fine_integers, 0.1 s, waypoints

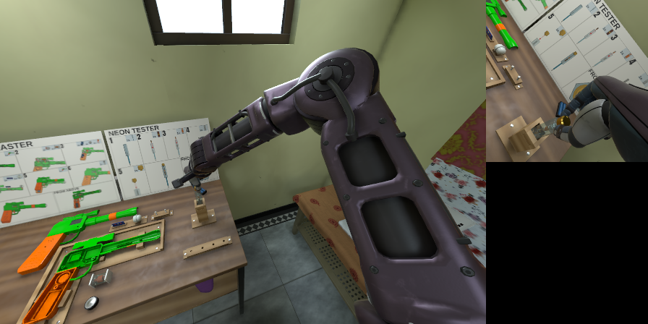R 524 75 175, 0 -1 -100, 86 50 0, 3, tips 12 28 104, 13 52 105, 6 36 55, -8 34 50, -18 33 45. Base. Camera 136 -13 560, 79 -13 -60, -16 -99 0
52379,7531,17526,15588,27154,-163,350,1201,2819,10403,1286,5209,10519,577,3648,5502,-818,3352,5021,-1758,3282,4538,0,0,0

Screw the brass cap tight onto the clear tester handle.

52414,7533,17557,24364,19688,-12,0,1444,4016,9981,1520,3746,10025,576,3748,5325,-822,3356,4885,-1755,3383,4368,41,-41,-1
